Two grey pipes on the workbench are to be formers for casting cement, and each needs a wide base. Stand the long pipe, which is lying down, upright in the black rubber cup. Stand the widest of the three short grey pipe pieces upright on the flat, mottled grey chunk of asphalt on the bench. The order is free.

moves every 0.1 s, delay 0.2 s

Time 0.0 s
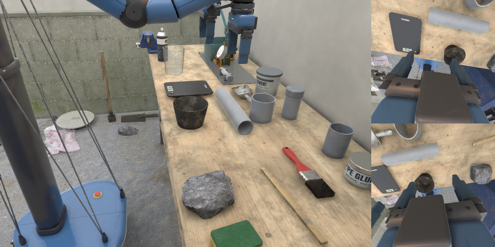C530 R544561456500600500517500401094e468524443 L523560510500600500517500401094e448525524

hold
R502499501500500499500 L501498502
R505499503500501497500 L502496506500499499500
R511499506501502494500 L505493513500497498500
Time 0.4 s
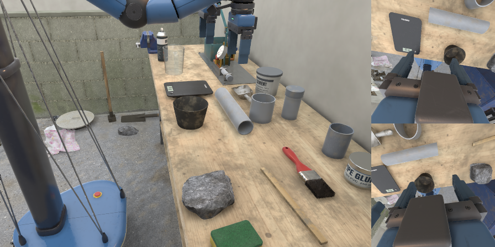C530 R544561456501600500517500401094e468523443 L523559511500600500517500401094e448525524

R518499508501503491500 L509489520500496498500
R524498511501503487500 L512484528499495497500
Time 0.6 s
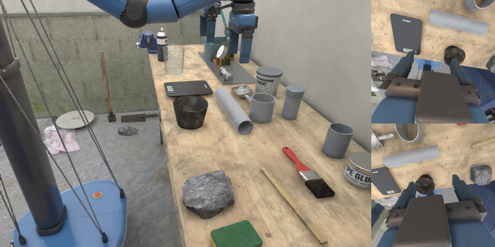C530 R546561458505600501515500401094e468523444 L524558513501600500519500402094e449525526

R528498513501504485460 L514481534499493497500
R530498514501505484460 L514479538500492496500
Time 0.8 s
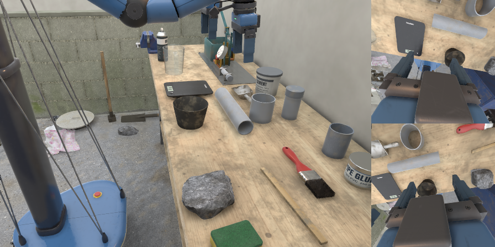C530 R552560460514599501513499401094e468523445 L527555519504600500523499403094e450523528

R531497514501504484466 L513477541500492496500
R531496514501504484500 L512476542500493496500
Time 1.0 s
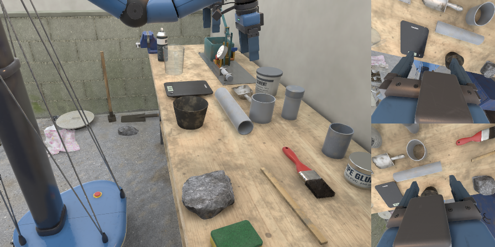C530 R558560463525597501509499400066e467523446 L530550527506600500528498404094e452521532

R531496513501505483500 L510478541500493496500
R528496513501505484500 L508480536500493496500
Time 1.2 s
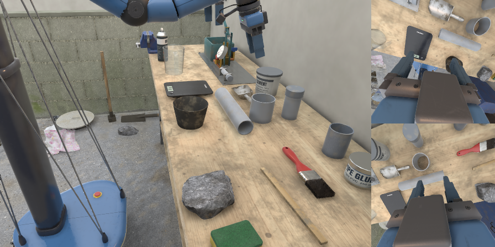C530 R565559466537593501506498400046e468522448 L533545537509600500534497406094e454518537

R525496511502504486500 L505483531501494497500
R519497508501502490500 L503487524501496497500
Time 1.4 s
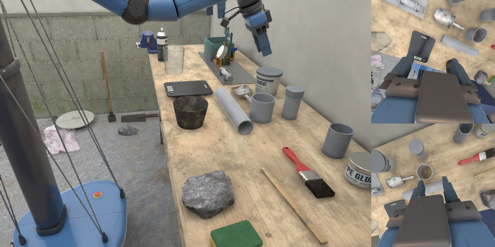C530 R573559470550587500501499400046e468522450 L536539547513599500540495408094e455516541

R512498505500501493500 L502491515500497498500
R506498503501501496500 L501495507
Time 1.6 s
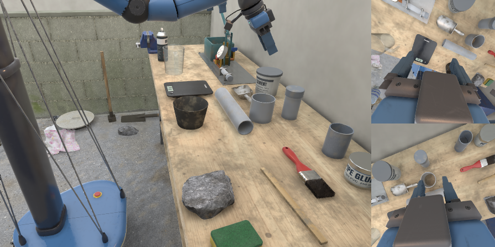C530 R576558471554584499500499400046e468521450 L536538551514599501542495409094e456515544

L500498502
hold
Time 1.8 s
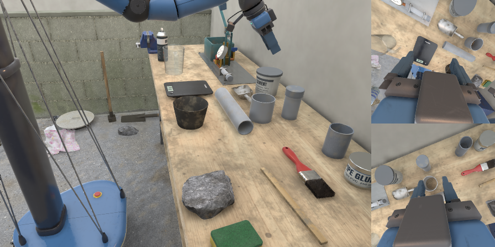C530 R578558472557582499499500400046e468521451 L536536553515599501543494410094e456514545

R500500499
hold
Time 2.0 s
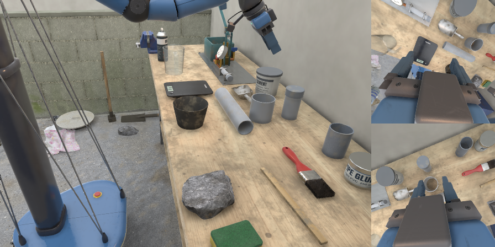C530 R578558471557582500499500400046e468521451 L536536553515599501543495410094e456514545

hold
R499501500 L499501500
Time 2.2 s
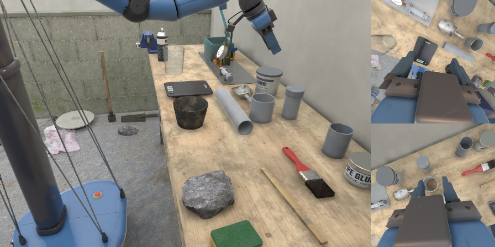C530 R578558471557582500499500400046e468521451 L536536553515599501543495410094e456514545

R499506500e499507500 L499506500e500507500
R500512500e500514501 L500512500e500513500
R500518500e500520501 L500518500e501519500
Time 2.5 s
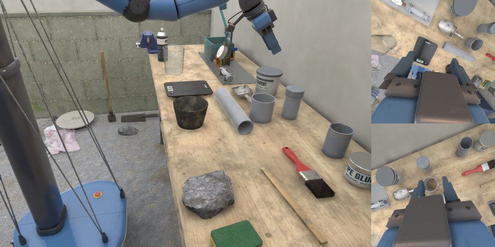C530 R578559471557582500499500400046e468522451 L536537553515599501543495410094e456515545

R500522500e500522500 L500523500e500522500
R500527500e499522500 L500528500e498524500
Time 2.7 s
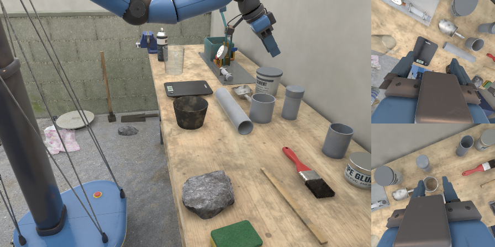C530 R578562471557582500499500400046e468526451 L536540553515599501543495410094e456519545

R500525500e499521500 L500524500e499522500
R500520500e500521500 L500520500e500520500
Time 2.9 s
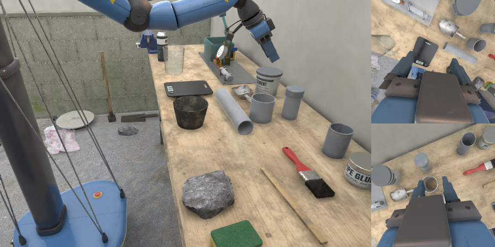C530 R578568471557582500499500400046e468531451 L536546553515599501543495410094e456525545

R499519500e500521500 L499519500e500520500
R499519500e500520500 L499519500e500520500
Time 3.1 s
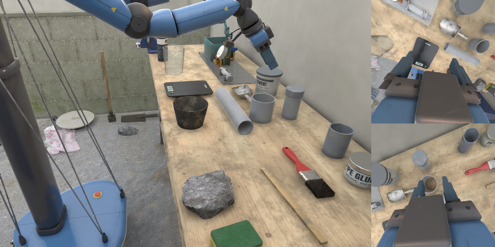C530 R578573471557582500499500400046e468536451 L536552553515599501543495410094e456529545

R500520500e500520500 L500520500e500520500
R500520500e500521500 L500520500e500521500
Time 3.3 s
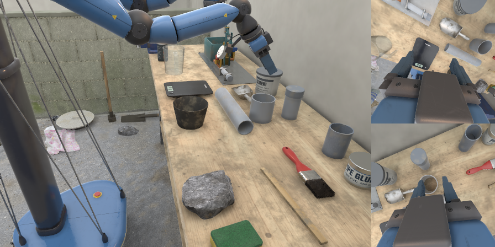C530 R578578471557582500499500400046e468540451 L536556553515599501543495410094e456534545

R500520500e500522500 L500521500e500521500
R500521500e500522500 L500520500e500521500
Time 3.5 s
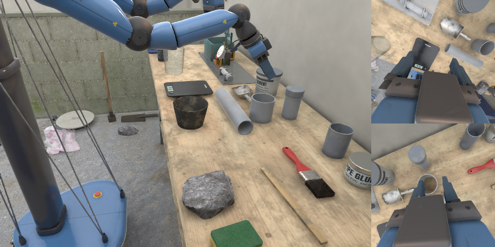C530 R578582471557582500499500400046e468545451 L536561553515599501543495410094e456538545

R500521500e500522500 L499521500e500522500
R499521500e499522500 L499521500e500522500
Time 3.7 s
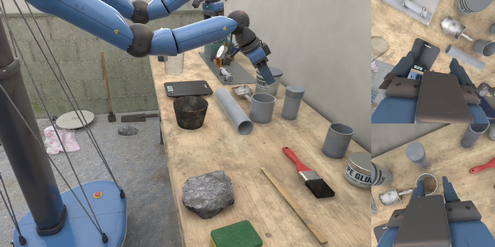C530 R578587471557582500499500400046e468550451 L536566553515599501543495410094e456543545

R499519500e499521500 L499520500e500520500
R500516500e500519500 L500516500e501518500
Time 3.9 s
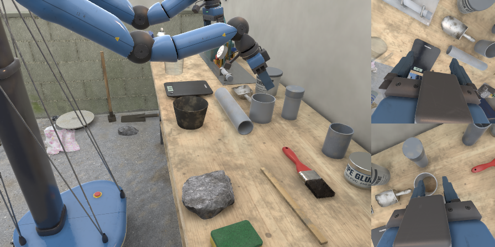C530 R578592471557582500499500400046e468555451 L536570553515599501543495410094e456548545

R500510500e501516501 L500510500e502514500
hold
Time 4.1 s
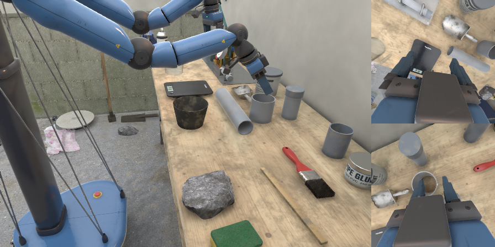C530 R578596471557582500499500400046e468559451 L536575553515599501543495410094e456552545

hold
hold
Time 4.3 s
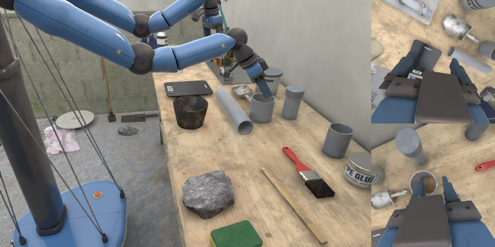C530 R578598471557582500499500400046e468561451 L536577553515599501543495410094e456554545

hold
hold
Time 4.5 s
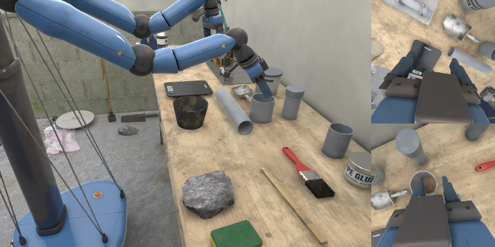C530 R578598471557582500499500400046e468561451 L536576553515599501543495410094e456554545

R500505500
R501511499
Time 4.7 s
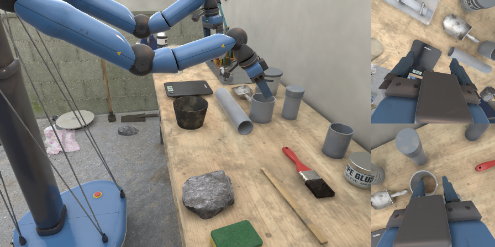C530 R578598471557582500499500400046e468561451 L536576553515599501543495410094e456554545

R503518499
R505524499499500499500
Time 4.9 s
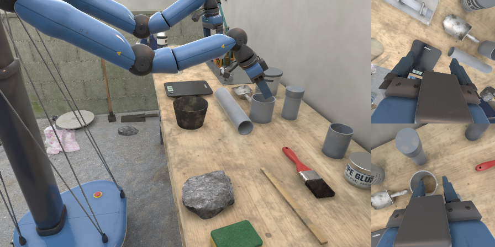C530 R578599471557582500499500400046e468561451 L536576553515599501543495410094e456554545

R505525500
R505523500500500500500
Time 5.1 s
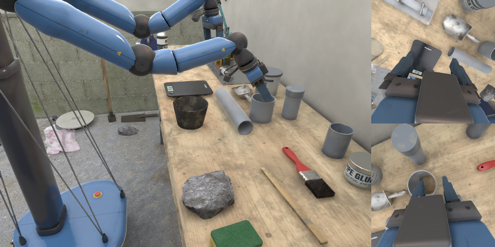C530 R579604471557582499499500400046e468560451 L536576553515599501543495410094e456554545

R504516500
R503510500
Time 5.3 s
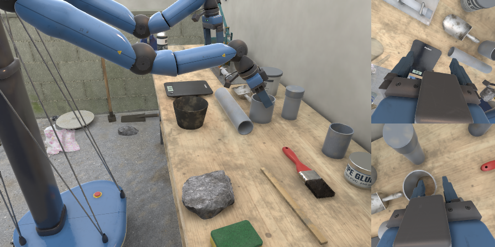C530 R580610471558582499499499400046e470558451 L536576553515599501543495410094e456554545

R501505500
hold
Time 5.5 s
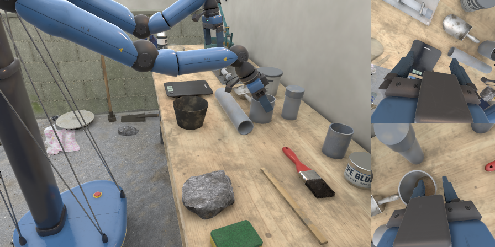C530 R581613471557582499499500400046e471557451 L536576553515599501543495410094e456554545

R499500500
R499500500500500500460
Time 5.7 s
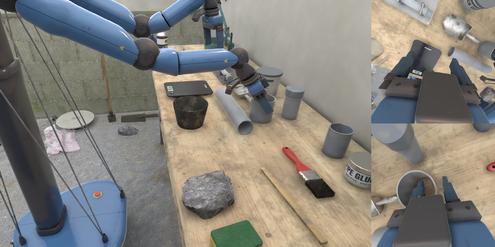C530 R581614471557582499499500400046e471557451 L536576553515599501543495410094e456554545

R500500500500500500460
R500499500500500500460
hold
